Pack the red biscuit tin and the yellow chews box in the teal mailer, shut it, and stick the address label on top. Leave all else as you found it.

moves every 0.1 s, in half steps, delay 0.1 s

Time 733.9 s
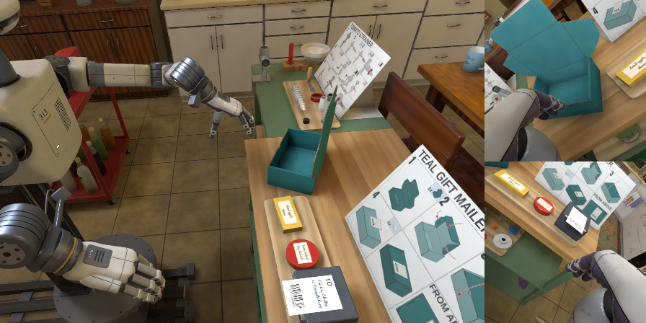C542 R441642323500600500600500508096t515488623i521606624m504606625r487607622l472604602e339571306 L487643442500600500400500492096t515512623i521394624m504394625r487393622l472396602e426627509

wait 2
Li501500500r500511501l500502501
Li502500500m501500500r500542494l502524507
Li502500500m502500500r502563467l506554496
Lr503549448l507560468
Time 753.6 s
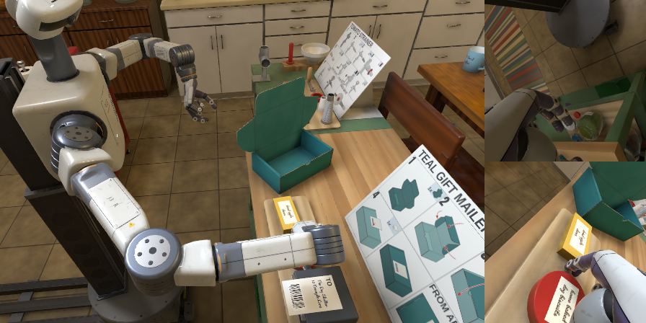C542 R533684364508600501490500599096t516487623i523606624m506606626r490540566l479539559e457627325 L463661501575565489559440554040t515481624i524425625m506426625r490460566l479461560e391625577

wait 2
Rt500503501i500498501m500499500
Rt499510502i500493501m500495500
Ri500496501
Ri500497500m500496500
Rt500499500i501506499m500496500
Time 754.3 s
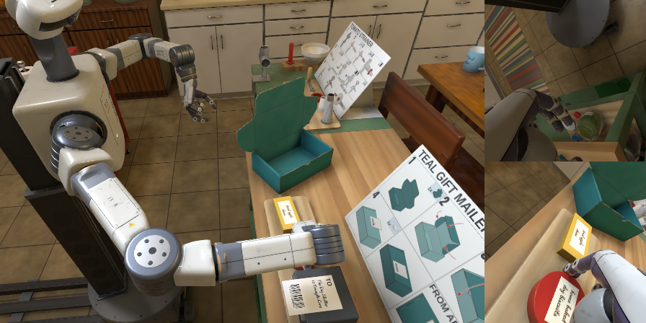C542 R533684364508600501490500599090t515495625i523598627m506602626r490540566l479539559e457627325 L463661501575565489559440554040t515481624i524425625m506426625r490460566l479461560e391625577

Rm500496500
Rm500496500
Ri500503499m500496500
Rm500495500
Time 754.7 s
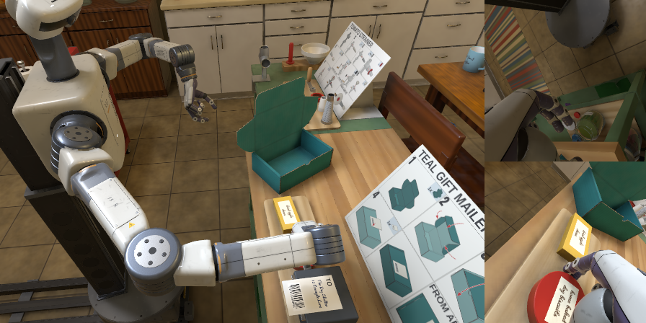C542 R533684364508600501490500599090t515494625i524602626m506597626r490540566l479539559e457627325 L463661501575565489559440554040t515481624i524425625m506426625r490460566l479461560e391625577

Rm500495500
Rm500495500
Rt500504501i500499500m500499500
Rt500513502i500496501m500496500r500500498l500501498
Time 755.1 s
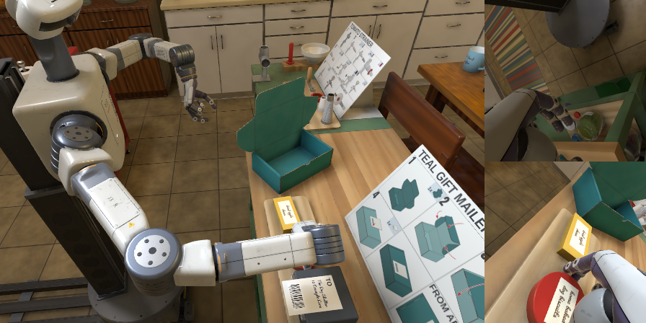C542 R533684364508600501490500599088t515494624i524602626m506592626r490540566l479539559e457627325 L463661501575565489559440554040t515481624i524425625m506426625r490460566l479461560e391625577

Rt500521502i500493502m500492499r500500497l501500497
Rt500520502i500495501m500490499r500500497l501500497
R500488500m500488499r500500497l501501497
R502468501i499495501r500500497l500500498
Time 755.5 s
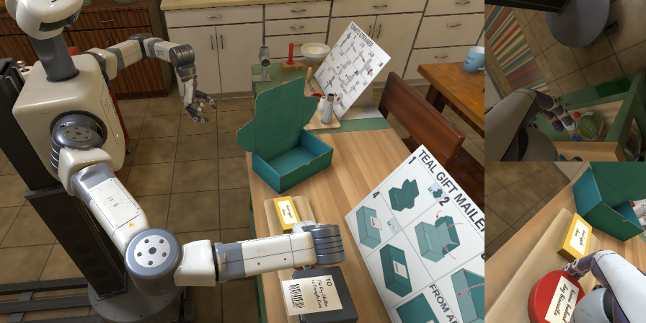C542 R533684364507600501490500599081t515499625i524597627m506593625r490540563l479539556e457627325 L463661501575565489559440554040t515481624i524425625m506426625r490460566l479461560e391625577

R501444514500502500500m500487499r500500497l500500498
R503426534500504500500r500500497l500500498e507474501
R505430563500508500500
R511444591500510500500r500501498l500501498
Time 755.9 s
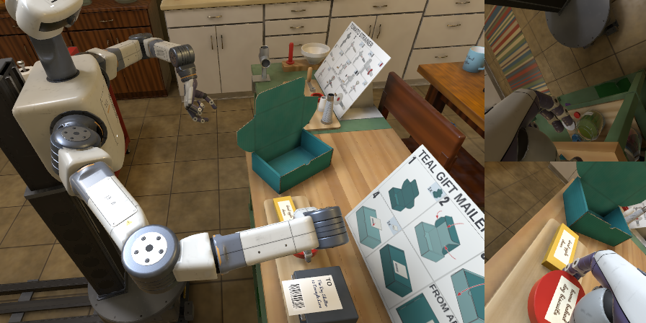C542 R534672368507600501492500600081t515499626i523597627m506593625r490540559l479539553e457624325 L463661501575565489559440554040t515481624i524425625m506426625r490460566l479461560e391625577

R513462608500512500500
R514468612500512500500
R512474613500512500500r499501499l500501499
R512476615501510498500e539492544
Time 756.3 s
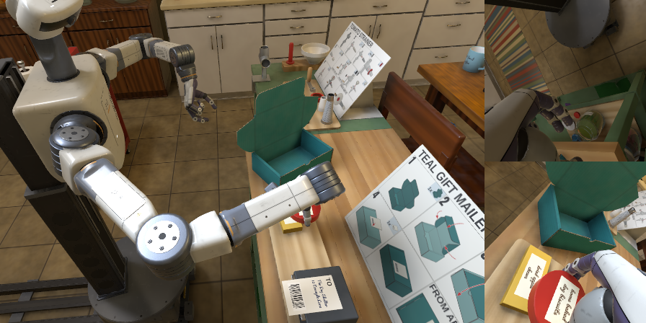C542 R536664389507600500500500600081t515499626i523597627m506593625r490541557l479540552e463623330 L463661501575565489559440554040t515481624i524425625m506426625r490460566l479461560e391625577

R513478617501510498500
R513482614500512500500i500495501r500501499l500501500
R512486615500512500500
R513486617501512498500
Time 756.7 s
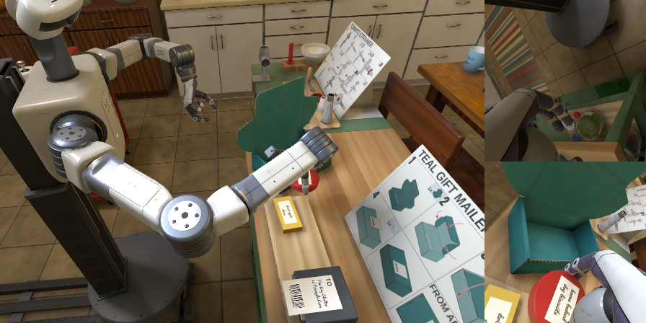C542 R539660413507600499508501600081t515499626i524597627m506593625r490542556l478542551e471622340 L463661501575565489559440554040t515481624i524425625m506426625r490460566l479461560e391625577

R513488617501512498500e539492573
R513492614500512500500e535486575
R513496614500510500500
R515500615501510498500
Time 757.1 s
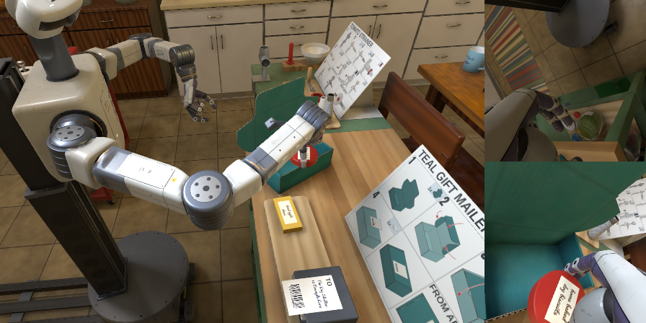C542 R542658437507600498516501599081t515499626i524596627m506593625r490542556l478542551e479620355 L463661501575565489559440554040t515481624i524425625m506426625r490460566l479461560e391625577

R516506616501512498500
R516516614501512498500
R510516583500508500500
R504510542
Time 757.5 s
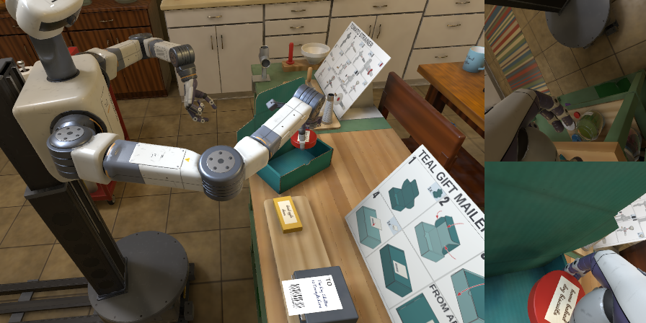C542 R546660460507600498524500597080t515499626i524596627m506593625r490542556l478542551e485620374 L463661501575565489559440554040t515481624i524425625m506426625r490460566l479461560e391625577

R502502507500502497500
hold
hold
R500534500500498500500e500510500
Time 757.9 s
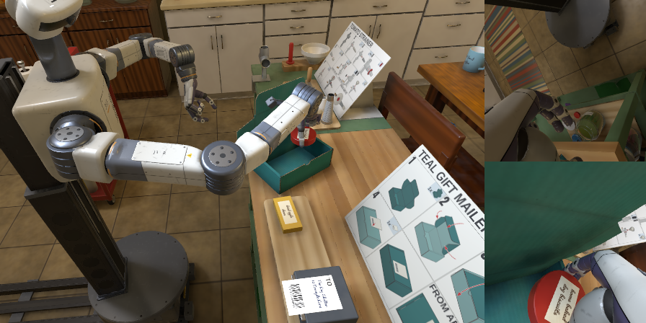C542 R546661462507600498525500597080t515499626i524596627m506593625r490542556l478542551e485620379 L463661501575565489559440554040t515481624i524425625m506426625r490460566l479461560e391625577

R499568502e497528500
R498586499e496540502
R500580500e495538503
R500572500e493534502
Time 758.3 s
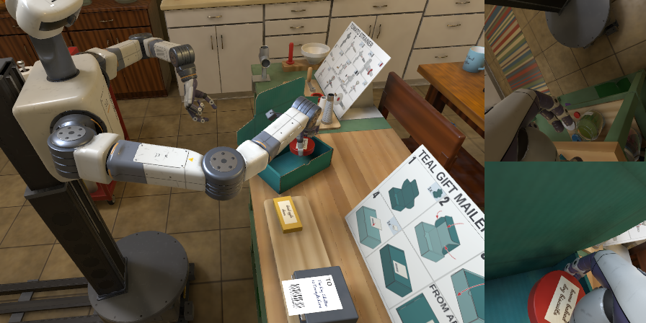C542 R546674463507600498524500597080t515499626i524596627m506593625r490542556l478542551e485625379 L463661501575565489559440554040t515481624i524425625m506426625r490460566l479461560e390625577

R499564502t499516501r500501499e495532506
R499548502e495522503
R500532500
R498514499
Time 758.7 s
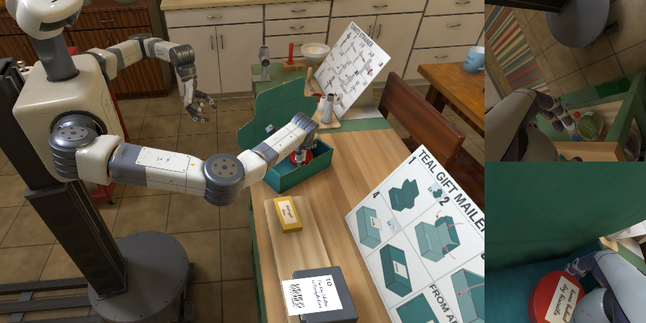C542 R546686463507600498524500597080t515499625i524596627m506593625r490543556l478542551e484631380 L463661501575565489559440554040t515481624i524425625m506426625r490460566l479461560e391625577

hold
R500500500
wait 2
Rt500508501i500498500m500494500
R500496500t500501500i500501500m500500501
R500478500t500498500i500502500m500502500
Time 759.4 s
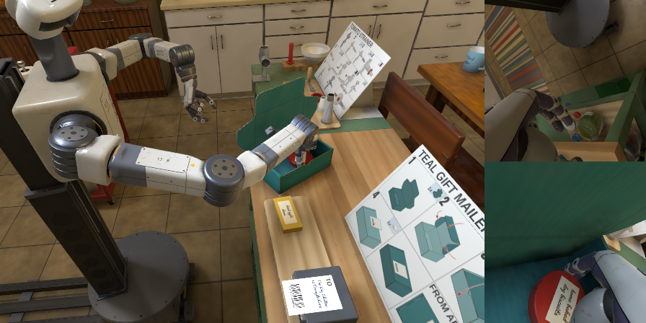C542 R546687463507600498524500597081t514499625i524596627m506593625r490543556l478542551e484632381 L463661501575565489559440554040t515481624i524425625m506426625r490460566l479461560e391625577

R500456500t500497500i500502500m500503500
R500428500i500501500
R501410496t500499500m500505500r500499501l500499501
R505410481t500498500m500506500r500499502l500500503
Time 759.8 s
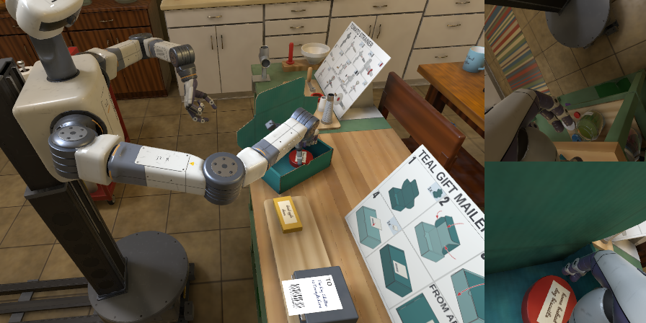C542 R546679463507600498524500597087t514495625i524599627m506596626r490543556l478542551e484628379 L463661501575565489559440554040t515481624i524425625m506426625r490460566l479461560e391625577

R512420460t501497499i500502499r500498506l500499504
R522440435t501497499i500503499r500499504l501497504e499468463
R527458419i500504499r500499507l501498505e494474454
R529468407t500498500
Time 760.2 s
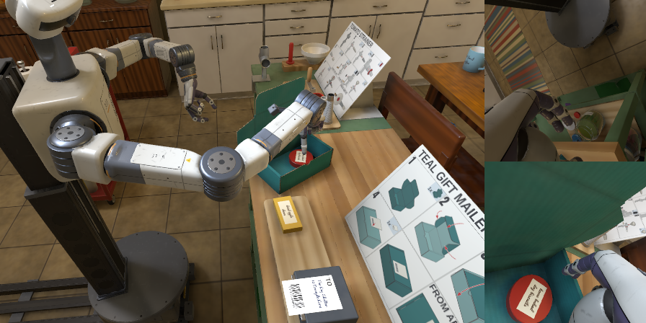C542 R548663456508600498524500597092t515493624i524598627m506602626r490541561l478540555e485621374 L463661501575565489559440554040t515481624i524425625m506426625r490460566l479461560e390625577

R527474413i500504499r500499503
R518482443m500501499r500500501l500500501
Rr500500501
hold
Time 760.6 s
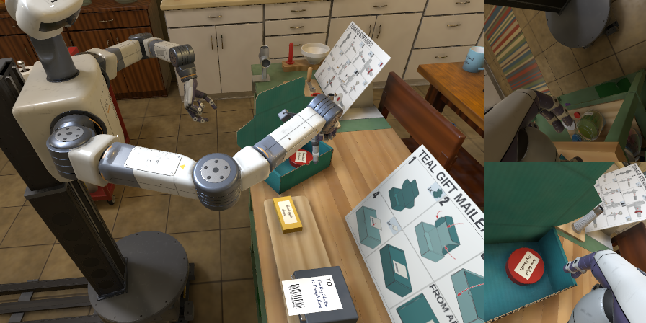C542 R553657439508600498524500597096t515491624i524602625m506602626r490540565l478539559e483619366 L463661501575565489559440554040t515481624i524425625m506426625r490460566l479461560e391625577

hold
hold
B500500499
B500500491
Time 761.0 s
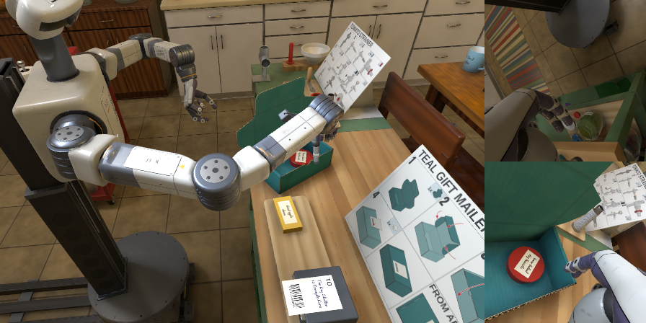C542 R553657439507600498524500597096t515491624i524603625m506603625r490540566l478539559e483619366 L463661501575565489559440554040t515481624i524425625m506426625r490460566l479461560e391625577

B500500477
B500500461
B500500447
B501500437
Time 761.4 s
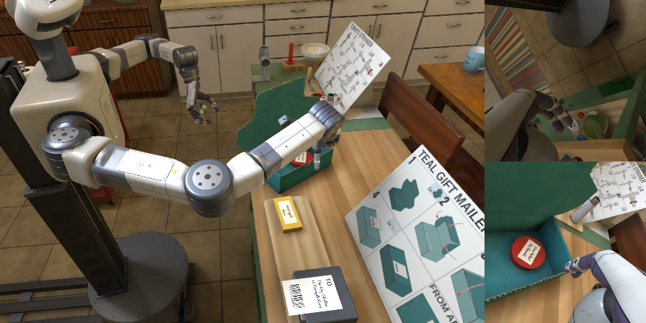C542 R553657428507600497530500595096t515491624i524603625m506603625r490540566l478539559e479619359 L467661495575565484562440550040t515481624i524425625m506426625r490460566l479461560e399625575

B501500432
B501500431
B500500433
B500500439
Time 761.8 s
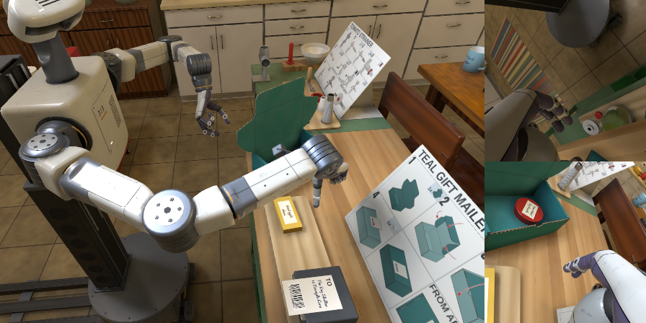C542 R548657391507600496548500588096t515491624i524603625m506603625r490540566l478539559e462619339 L477661475570565470571440537040t515481624i524425625m506426625r490460566l479461560e426625566

B500500450
B501500465
B501500481
hold
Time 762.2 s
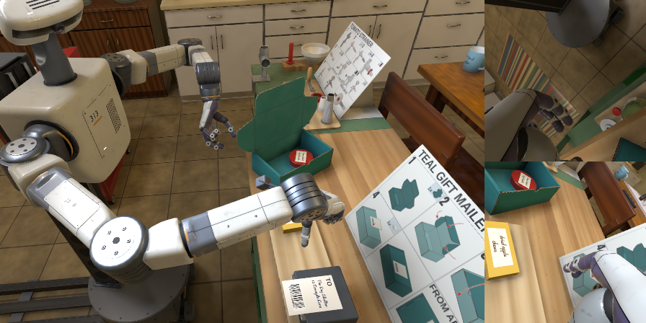C542 R539657364506600496561500579096t515491624i524603625m506603625r490540566l478539559e446619326 L481661457565565460576440526040t515481624i524425625m506426625r490460566l479461560e445625556

hold
hold
hold
hold
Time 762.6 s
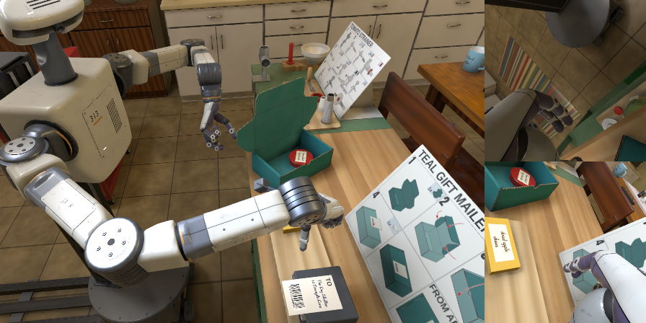C542 R538657363506600495562500579096t515491624i524603625m506603625r490540566l478539559e445619325 L482661457564565459576440525040t515481624i524425625m506426625r490460566l479461560e447625555

hold
hold
R493500525505514504500
R485500550512526507500
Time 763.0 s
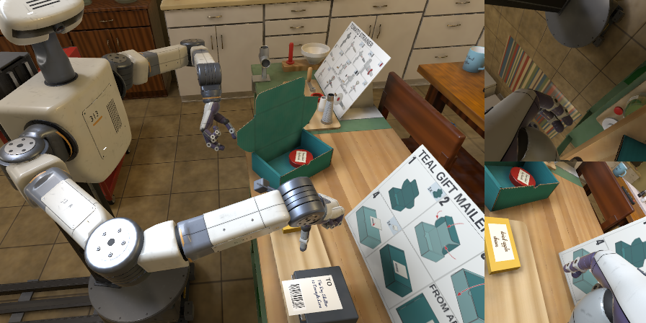C542 R538657363506600495562500578096t515491624i524603625m506603625r490540566l478539559e445619325 L482661457564565459576440525040t515481624i524425625m506426625r490460566l479461560e447625555

R481502562515532510500
R481502562515534510500
R481504562514534509500
R479506563516534508500
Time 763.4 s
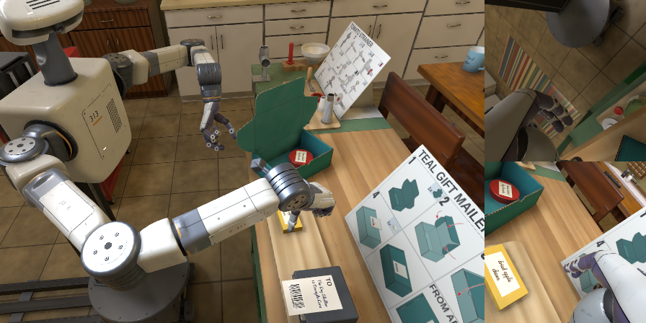C542 R534657376499600505579498562096t515491624i524603625m506603625r490540566l478539559e443620324 L482661456564565459576440525040t515481624i524425625m506426625r490460566l479461560e447625555

R481508562516534508500e497500497
R481512562515534510500e503494503
R482516560515534510500
R480524559515534510500
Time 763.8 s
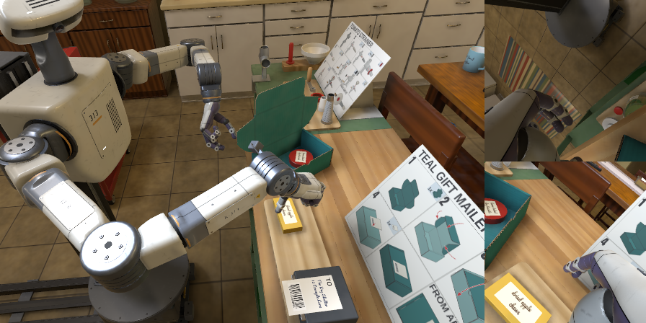C542 R530660389496599516591497541096t515491624i524603625m506603625r490540566l478539559e443619323 L482661456564565459576440525040t515481624i524425625m506426625r490460566l479461560e447625555

R483532553515534510500
R485538544514532509500
R491526526509520505500
hold
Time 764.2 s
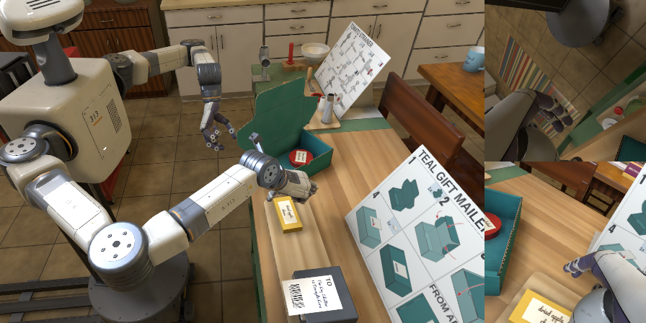C542 R527666399495596527598500519096t515491624i524603625m506603625r490540566l478539559e444622325 L482661456564565459576440525040t515481624i524425625m506426625r490460566l479461560e447625555

hold
hold
R500530500t500513500i500490500m500487500
R498560499500502500500
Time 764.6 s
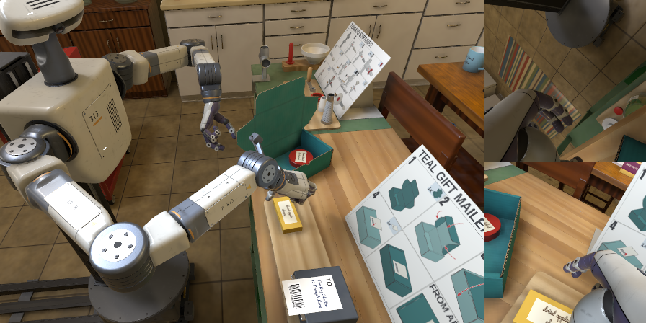C542 R527666400495596528598500518096t515492624i524602626m506602625r490540566l478539559e444623325 L482661456564565459576440525040t515481624i524425625m506426625r490460566l479461560e447625555

R497572500t500510500i500491499m500494500
R500560500m500497501
R500546500t500503500i501500500m500498500
R499536502t500501500i500499500
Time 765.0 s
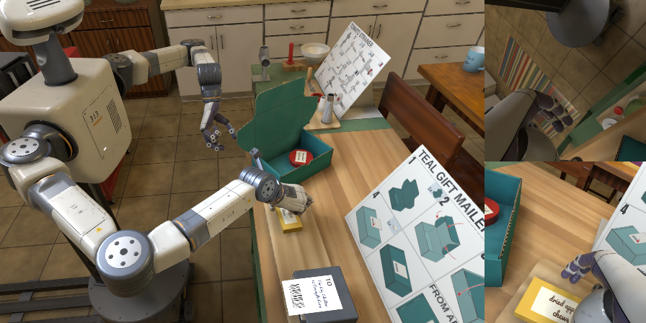C542 R527680400495596528598500517071t515504625i524590625m506591626r490540566l478539559e444629326 L482661456564565459576440525040t515481624i524425625m506426625r490460566l479461560e447625555

R500520500t500499500
Rt500499500
hold
hold
